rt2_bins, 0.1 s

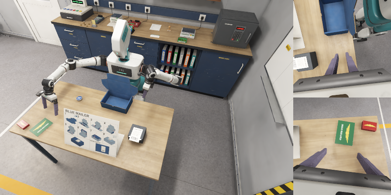R 677 -421 892, 35 -8 -93, -22 -97 0, 128. L 352 296 1002, 0 -17 -98, -100 0 0, 30. Base. Camera 1190 547 1952, -64 -18 -75, -30 95 3

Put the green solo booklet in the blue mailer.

0 126 126 128 128 128 127 0 127 129 128 128 128 129 196 129 128 129
